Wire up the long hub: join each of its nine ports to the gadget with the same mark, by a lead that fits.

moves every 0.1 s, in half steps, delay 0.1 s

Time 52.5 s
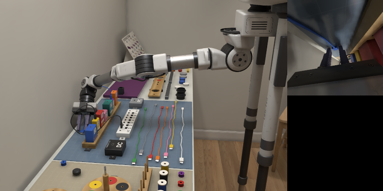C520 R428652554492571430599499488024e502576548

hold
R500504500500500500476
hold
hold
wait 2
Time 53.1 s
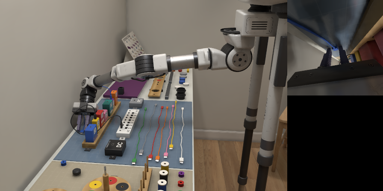C520 R428652554491570429599500488022e502577548

hold
hold
hold
R503484503507494504500
R505462507515488510500
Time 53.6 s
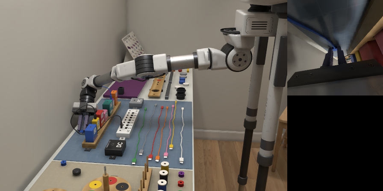C520 R428652554491571430599500488014e502576548

R504434511522480517500
R508420515530476521500
R515414519533472523500e506430429
R523416520534470525500e513434424
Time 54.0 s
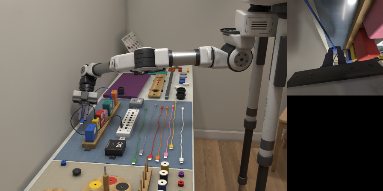C520 R429638557490581442599515504014e502567538

R531424525536468526500e519440424
R540432527536468526500
R546440529536470526500
R549446529537470524500
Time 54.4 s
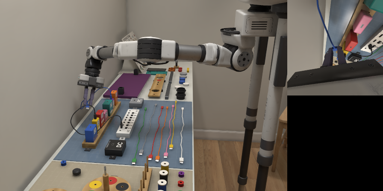C520 R436622562484591462590529532014e505554522

R554456526537470524500
R558468524536470526500
R564484521536468526500e537494427
R569500518536468526500e540504426
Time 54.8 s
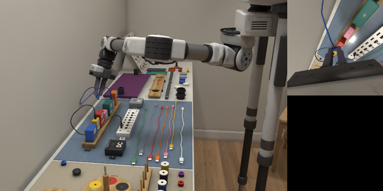C520 R448613568471594482574534559014e512549505

R572512515536470526500e542516428
R576520513536470526500e540526436
R575524512537470524500
R569530509537470524500
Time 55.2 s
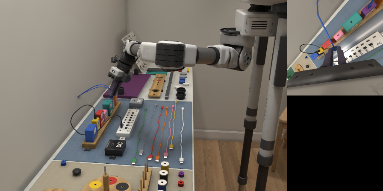C520 R466617571453588499548526584014e523554487

R557544507534470525500
R543556506534472525500
R529562504531474522500
R517560502527476521500e520582486
